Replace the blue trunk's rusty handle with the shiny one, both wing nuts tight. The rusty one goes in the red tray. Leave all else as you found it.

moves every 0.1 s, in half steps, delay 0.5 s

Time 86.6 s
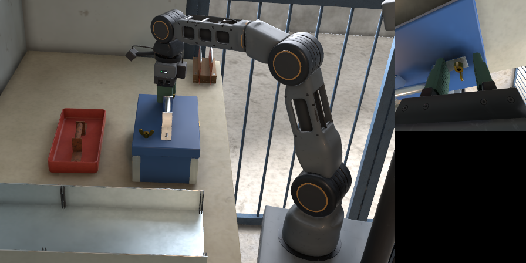C533 R488678574500600500513500599041e560625527

R521500524500494500500
R528500509501496501500
R537500498501496501500
R545500492500494500500
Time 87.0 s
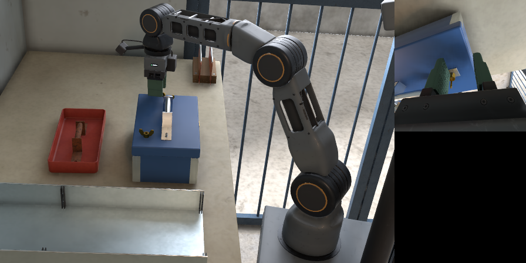C533 R483677580500600500511500599041e553629532

R548500489
R545498486500496500500
R537498481500494500500
R519500470499494499500
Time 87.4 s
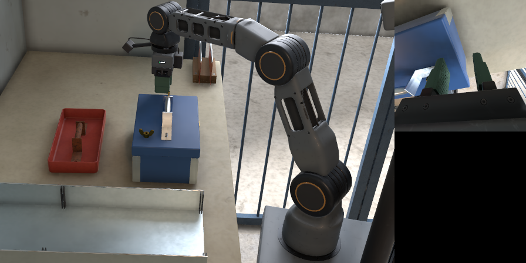C533 R488677584500600500507500600041e555629534

R499500462499496499500
R486500463499496499500
R479500473500494500500
R469500488500494500500
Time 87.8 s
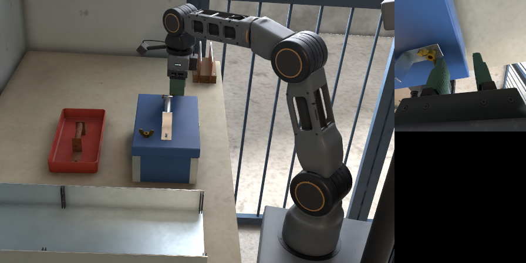C533 R497677581499600500504500600040e562625529

R465500498500496500500
R475502503
hold
hold
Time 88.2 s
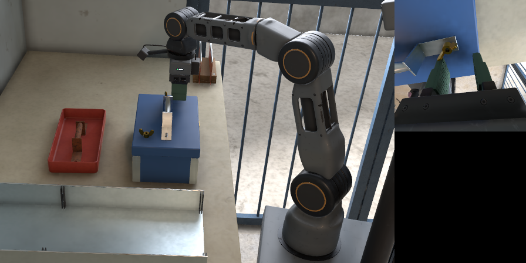C533 R497677574500600500500500600040e566623525

R500498500
R497498500
R477500503
R459500507
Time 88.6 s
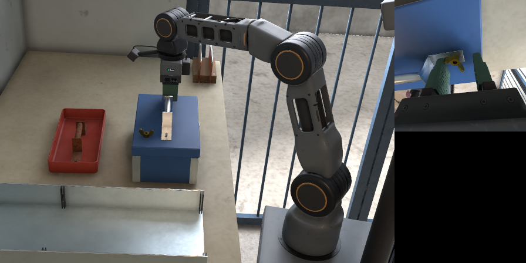C533 R492677574500600500498500600041e562624527

R452502511500498500500
R460500517
R478500529500498500500
R497500540
R511500537
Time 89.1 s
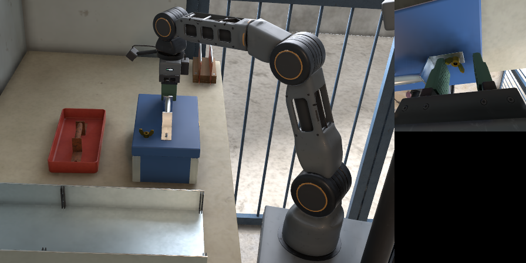C533 R490677574500600500498500600041e560625528

R518502527500498500500
R530500513
R538500502500498500500
R547500496
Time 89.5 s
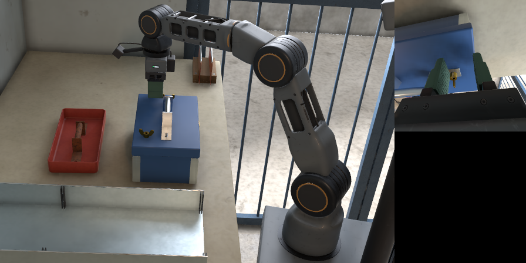C533 R482677578500600500496500600041e553629532

R551500495500498500500
R547498491
R540498483500498500500
R523500472
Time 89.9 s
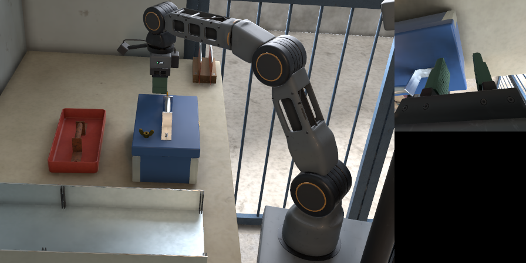C533 R485677583500600500496500600041e554630534

R505500462
R489500463499498499500
R482500470
R470500484500498500500
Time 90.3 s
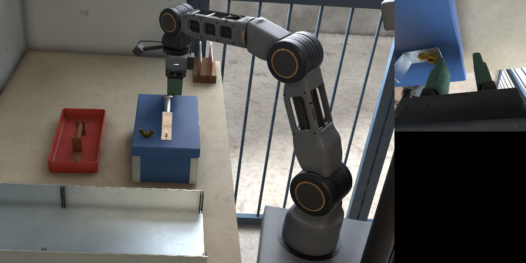C533 R495677582500600500495500600040e561625530

R460500497500498500500
R452500502500498500500
R448502504
R452502508500498500500
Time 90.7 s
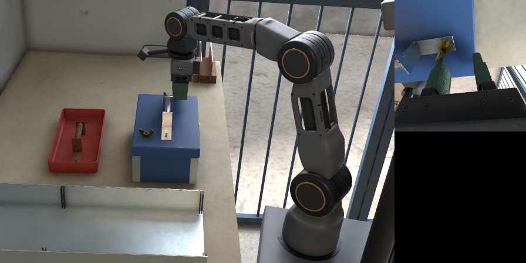C533 R497677576500600500494500600040e565623526

R459500515
R477500528
R495500538
R508500540501498501500
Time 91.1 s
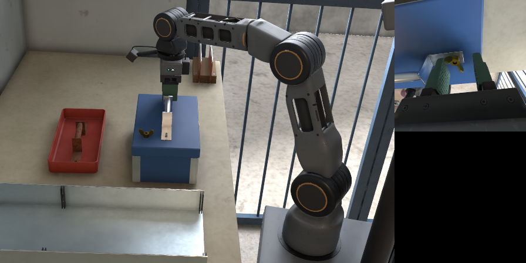C533 R490677574500600500492500600041e560625528

R517500528
R527500513500498500500
R538500505
R547500499500498500500
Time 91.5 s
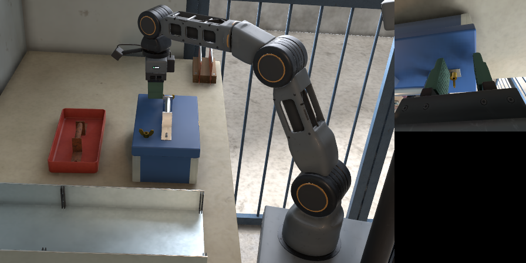C533 R481677577501600500491500600041e552629532

R551500498
R548500492500498500500
R541500485
R524498473
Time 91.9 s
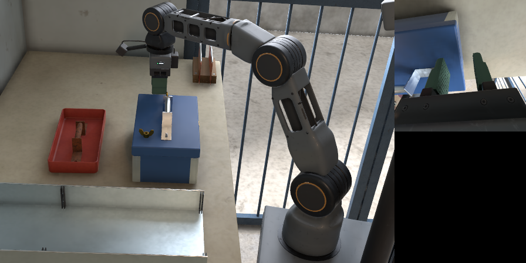C533 R485677583500600500490500600041e553630534

R505498462499498499500
R492498463
R485500470500498500500
R472500483500498500500
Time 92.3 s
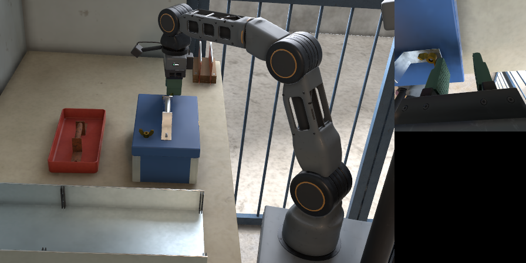C533 R495678583500600500489500599040e561625530

R460500494
R452500499500498500500
R448502501
R452502505500498500500
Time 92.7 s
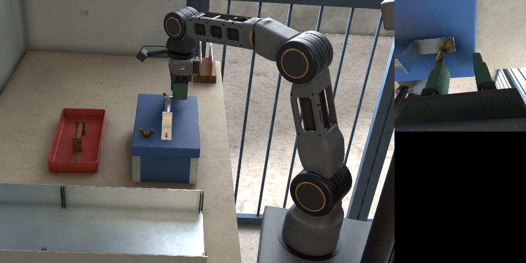C533 R497677576500600500488500599040e565623526

R457502514
R474500528499498501500
R493500538
R507500538
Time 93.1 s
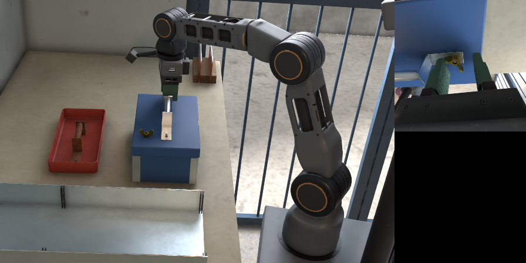C533 R490677574500600500487500599041e560625528

R515500530501498501500
R527500516
R538500507
R547500502
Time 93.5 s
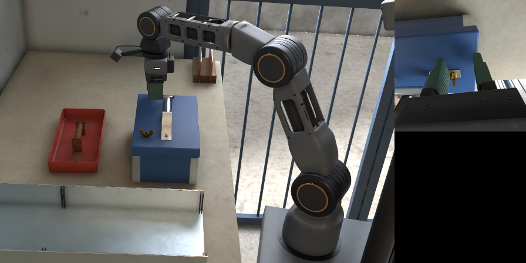C533 R481678577501600500486500599041e552629532

R551500501501498499500
R550500496
R541500488499498499500
R526498475499498499500
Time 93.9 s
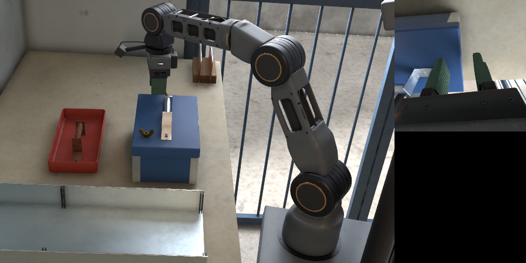C533 R484678583500600500485500599041e553630534

R507498462
R495498460500498500500
R486500469
R472500483500498500500
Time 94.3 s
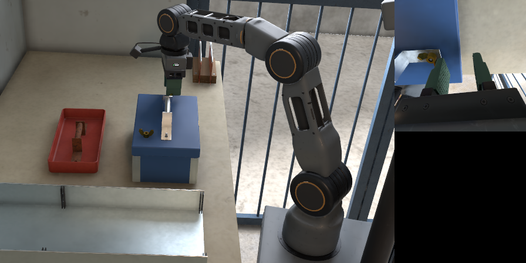C533 R494678583500600501484499599040e561626530

R463502491499498499500
R472510488
R485518484
R494512489
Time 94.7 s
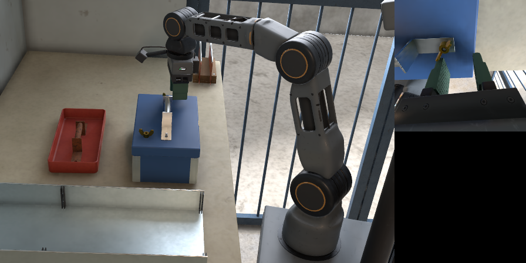C533 R497678576500600500483500599040e565623526

hold
hold
R499500501500490500460
R499500501500482500500
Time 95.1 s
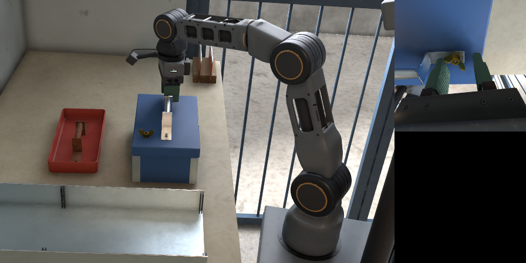C533 R491679573501600500482500598041e561625527

R499500501500486500500
hold
R500500500
hold
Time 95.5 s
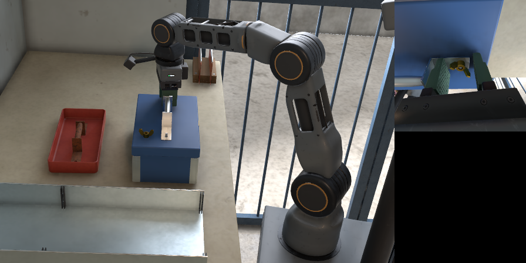C533 R490680572500600500482500598041e561625527

hold
R500500500500506500500
R500500500500528500500
R503502500500554500500
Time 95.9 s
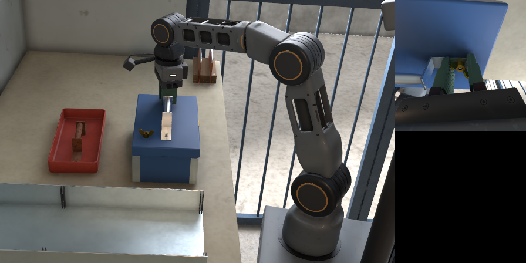C533 R490680572500600500473500596020e561625527

R503504500500568500500
R503504500500570500500
R503504500500572500500
R503504500500574500500
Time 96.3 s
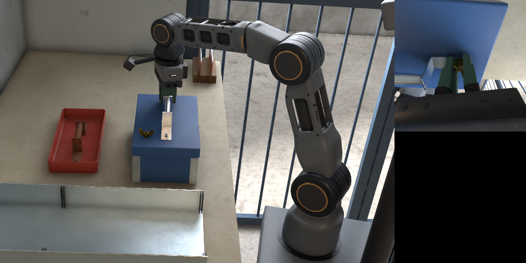C533 R490680572501600500474500597012e561625527

R503504500500574500500
R503504500500570500500
R503504500500548500500
hold
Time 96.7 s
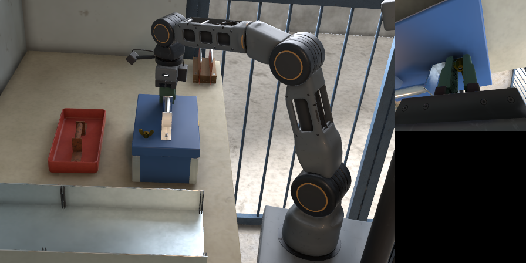C533 R490680572500600500516500599012e561625527

hold
hold
R500502500499508499512
R500500500499506499513
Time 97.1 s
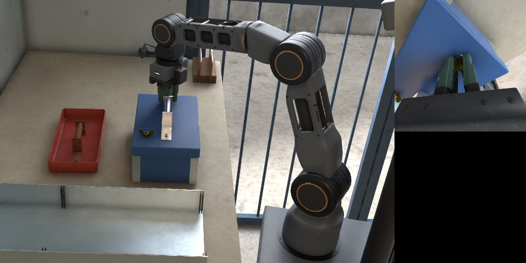C533 R490680572500600500561500579013e561624526

hold
hold
hold
hold
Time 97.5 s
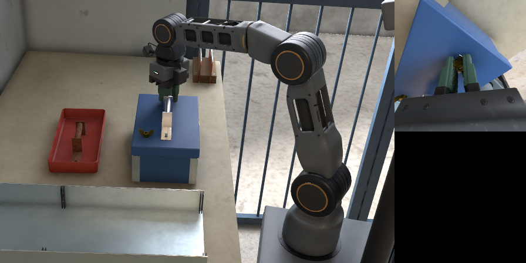C533 R491680572500600500566500575013e562624526

hold
R500500500
hold
R500498500
R500492500
R500482500
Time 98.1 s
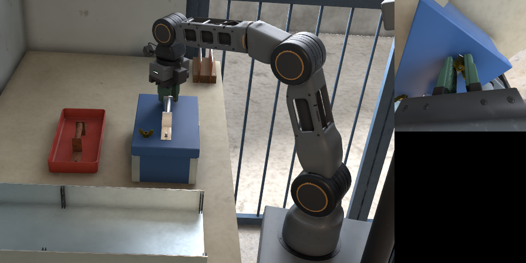C533 R491680572500600500567500574021e561624526

R499464499500498500500
R499450496500492500500
R496444482500486500500
R491450462500480500508
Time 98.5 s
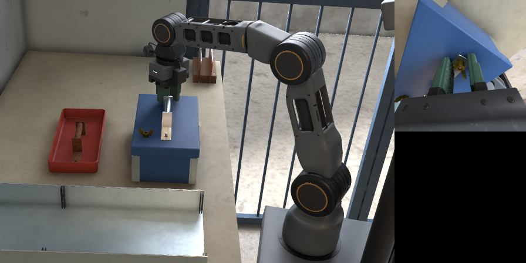C533 R491680572500600500568500573026e561625527

R482468436500476500500
R477484413500476500500
R474494399500474500500
R471500394500474500500
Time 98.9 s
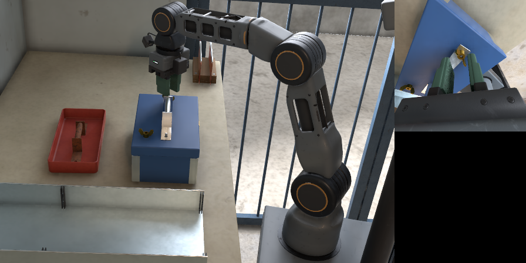C533 R490671571500600500565500576026e561624526

R470506395499474501500
R476512404499474501500
R481518423500476500500
R486524446500478500500
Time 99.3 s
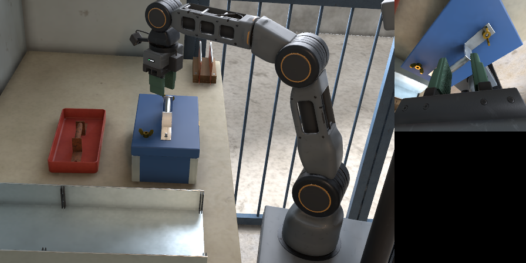C533 R487665556500600500552500586034e563623522

R492526472497484500500
R497520491497490500500
R500512500
hold
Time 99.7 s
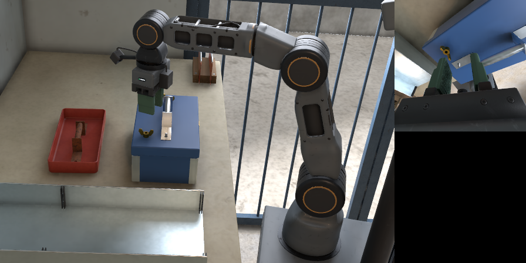C533 R481667535500600501534500594034e563622517

R500500500
hold
hold
R500506500
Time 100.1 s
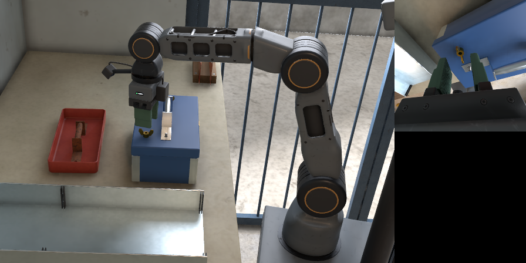C533 R480672529500600500524500597034e563623515

R500514500
R500522500500502500500
R499528501
R500530500
R500528500500500500466
R500520500
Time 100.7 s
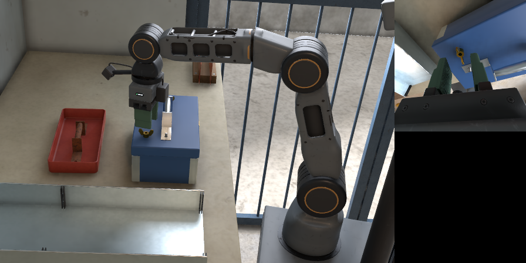C533 R480672529500600500524500597034e563623515

R500512500
R500506500
hold
hold
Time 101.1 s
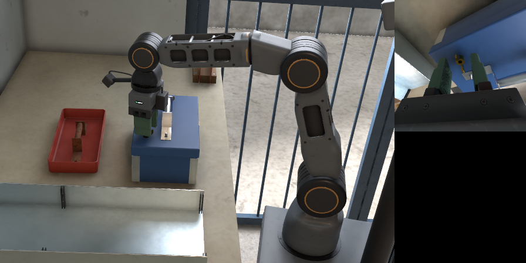C533 R479678529500600500525500597034e563623515

hold
hold
hold
hold
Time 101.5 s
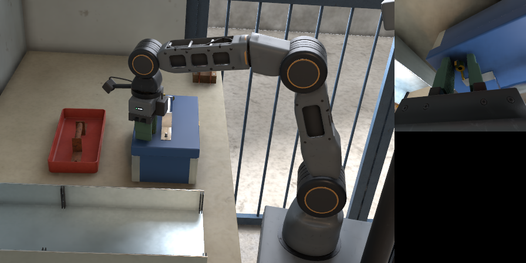C533 R479681529500600500525500597019e562623515

R500494500500498500500
R500486500500494500500
R503478500500482500500
R508472500500468500500
R520474500500454500500
R531480500500446500500
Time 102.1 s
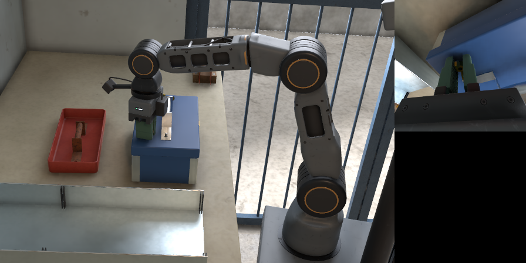C533 R479681529500600500524500597013e562623515

R541490502500444500500
R545498500500448500500
R537500500500462500500
R523500500500476500500
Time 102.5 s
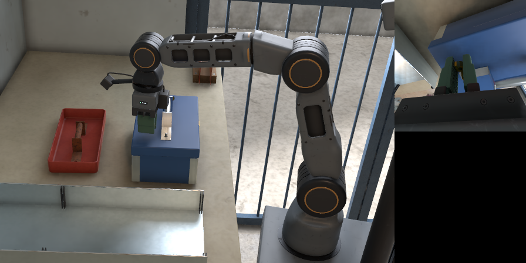C533 R481676529500600500507500600013e563622515

R510500502
R504500501500496500500
hold
hold
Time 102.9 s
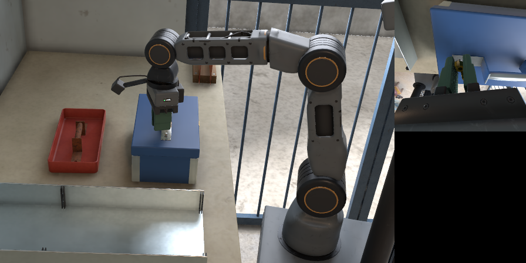C533 R489674529500600500468500595013e571621514

R499510499
R500520497
R501520499501490499500
R500512500500476500500
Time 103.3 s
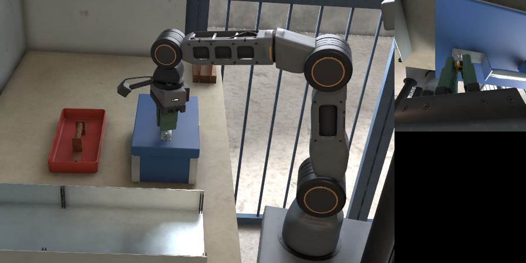C533 R492674530500600500461500592013e574620513

R500506500500468500500
R500506500500466500500
R500506500500468500500
R500506500500472500500
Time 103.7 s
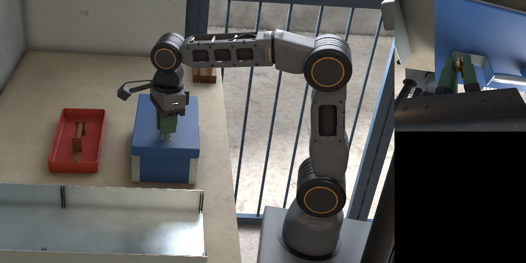C533 R491677529500600500460500592013e574620513

R500504500500484500500
R500502500
R500500500500498500500
hold
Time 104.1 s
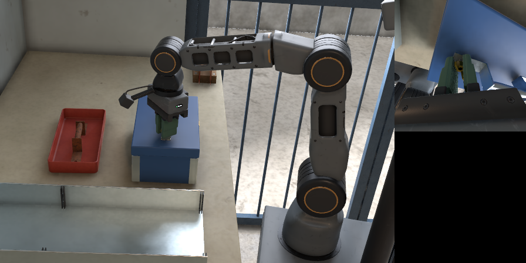C533 R491679529500600500440500580013e574620513

R500500500500506500500
R500500500500548500500
R500500500500594500500
R500502500500616500500
R500502500500612500528
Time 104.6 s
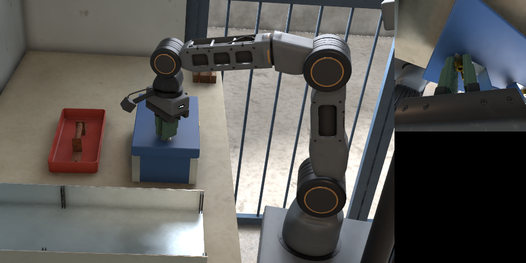C533 R492679529500600500432500574013e574620513

R500502500500570500500
R500502500500526500500
hold
hold
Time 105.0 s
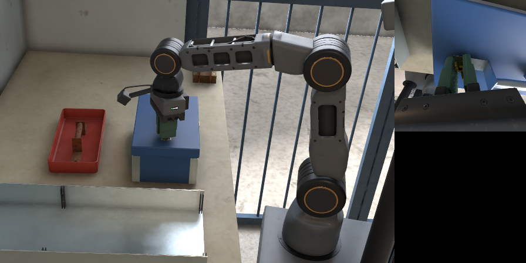C533 R491679529500600500472500596013e574620513

hold
hold
hold
hold
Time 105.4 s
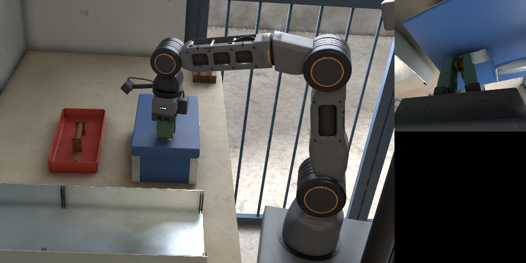C533 R491680529500600500515500599019e574620513

hold
R516488487
R530480476
R537484472500498500500
R533496473499496499500
R517500469500496500500
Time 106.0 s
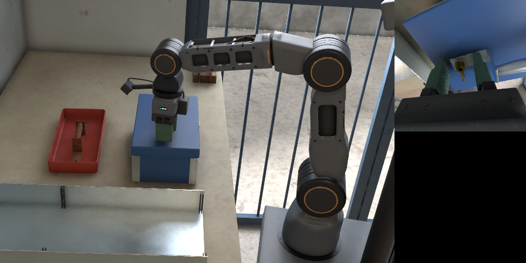C533 R491680529500600500514500599041e574620513

R500500463500496500500
R486500466499494499500
R479500476499494499500
R470502493500496500500
